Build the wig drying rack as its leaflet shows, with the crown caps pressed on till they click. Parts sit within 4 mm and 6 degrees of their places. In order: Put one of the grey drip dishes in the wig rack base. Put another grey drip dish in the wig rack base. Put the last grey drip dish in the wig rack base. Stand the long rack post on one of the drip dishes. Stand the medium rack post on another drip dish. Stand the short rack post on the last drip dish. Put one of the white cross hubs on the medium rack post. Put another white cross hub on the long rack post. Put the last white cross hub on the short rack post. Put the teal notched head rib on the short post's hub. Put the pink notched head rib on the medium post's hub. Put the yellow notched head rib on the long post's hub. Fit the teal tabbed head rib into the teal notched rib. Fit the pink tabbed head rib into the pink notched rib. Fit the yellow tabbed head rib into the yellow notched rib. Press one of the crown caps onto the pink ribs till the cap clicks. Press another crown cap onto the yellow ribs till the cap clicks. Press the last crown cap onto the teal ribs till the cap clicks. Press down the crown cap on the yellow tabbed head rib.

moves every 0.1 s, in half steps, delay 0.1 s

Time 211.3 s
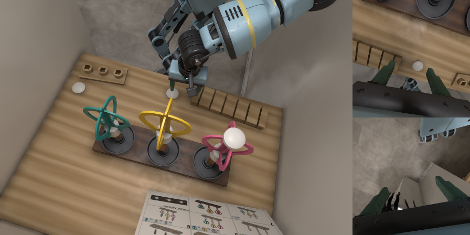C568 R423609540501600500545499411110e446573611 L515675354500600500402500519074e581580370

L473584562
L473580558
L475574551
L485560532
L492548518
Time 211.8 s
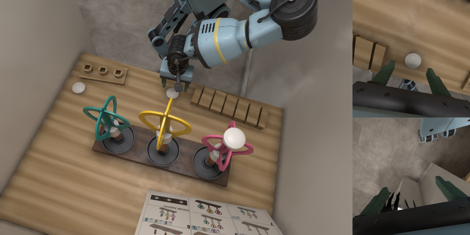C568 R422609540501600500545499411110e446573611 L509694367500600500402500519074e572593359

L498528507
hold
hold
hold
L499520498
L499542496
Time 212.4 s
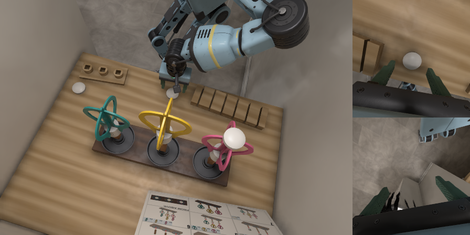C568 R423609540501600500545499411110e446573611 L509698367500600500402500519074e571597357

L499548498
L500542500
L500526500
hold
hold
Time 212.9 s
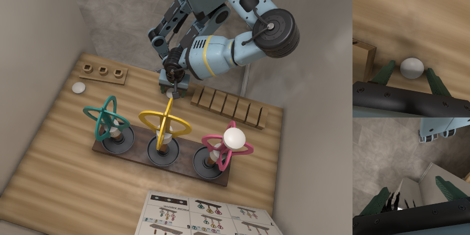C568 R422609540501600500545499411110e446573611 L509707367500600500402500519074e568603355

hold
L502500499500500500460
L500500500500500500460
L500500500500500500460
L499500498500500500460
L500500500500500500490
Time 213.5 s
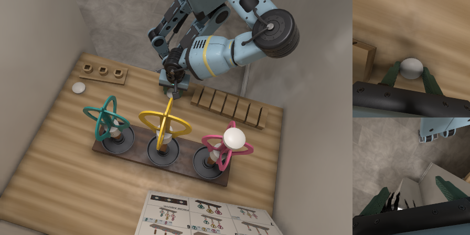C568 R422609540501600500545499411110e446573611 L509707367500600500402500519051e568603355

L500500500500500500490
L500500500500500500490
hold
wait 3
L500476500
L501452497
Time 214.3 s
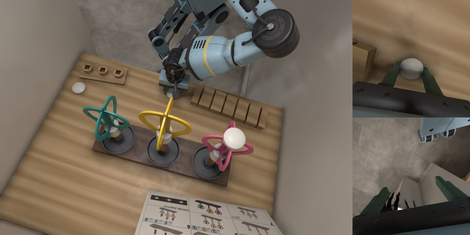C568 R422609540501600500545499411110e446573611 L509703367500600500402500519051e569602355

L499428487e521456520
L496414478e527452526
L497404471e527448530
L496402469e528452532
L496398467e528458532
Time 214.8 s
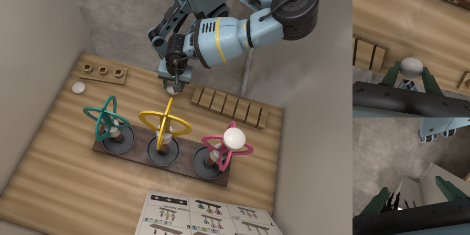C568 R422610540501600500545499411110e446573611 L508682361500600500402500519051e576588363

L496400469e524468529
L498400467
L498402467
L496402467
L496402467
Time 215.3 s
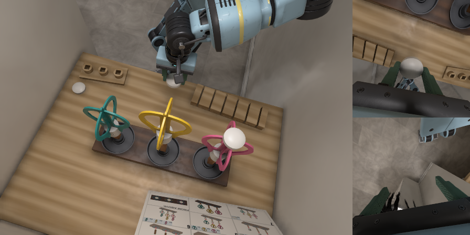C568 R423610540501600500545499411110e446573611 L507654352500600500402500519051e581581369

L495402461
L494404457
L494408453
L495410450
L494410446
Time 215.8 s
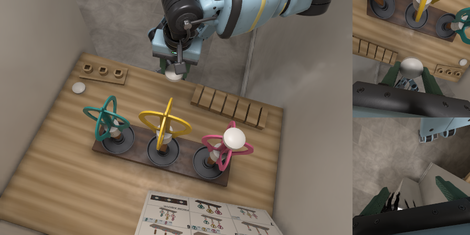C568 R423609540501600500545499411110e446573611 L506625339500600500402500519051e578581367

L493412445e463472487
L493418438e457450495
L490422431e448436503
L489440418e439446498
L488458408e433464488
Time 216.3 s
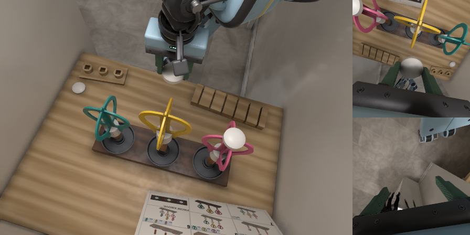C568 R423610540501600500545499411110e446573611 L504606322500600501402500519051e565569366

L489488406498500501500e434484479
L490512409
L493528438
L498534467
L502524488
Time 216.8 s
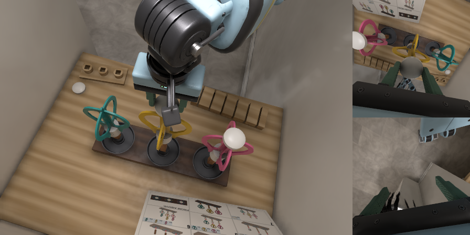C568 R422609540501600500545499411110e446573611 L501609304500600500402500519051e552568360

hold
hold
hold
hold
L498504501
L496506501
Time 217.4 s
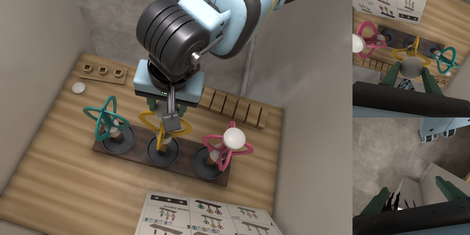C568 R422609540501600500545499411110e446573611 L501610304500600500402500519051e552569360

L498508501
L500508500
L500510500
L500510500
L500510500
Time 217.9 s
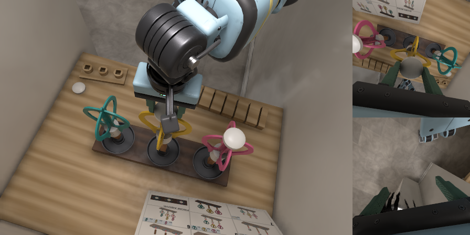C568 R423609540501600500545499411110e446573611 L501613304500600500402500519051e553570360

L500508500
L500508500
L500508500
L500508500
L500508500
